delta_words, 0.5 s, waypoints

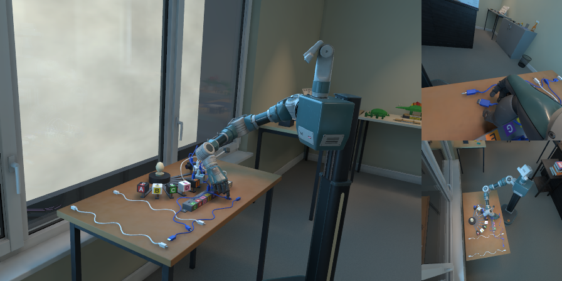R 116 684 1583, 32 95 7, 32 -4 -95, 20, tips 15 23 124, 15 72 125, 6 43 74, -10 41 66, -21 39 59. Base. Camera 714, 2 26 96, 100 -7 0

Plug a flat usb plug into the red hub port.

R down 9 tipaway 0 open 1t500500500i500500500m500500500r500500500l500500499 B500500500
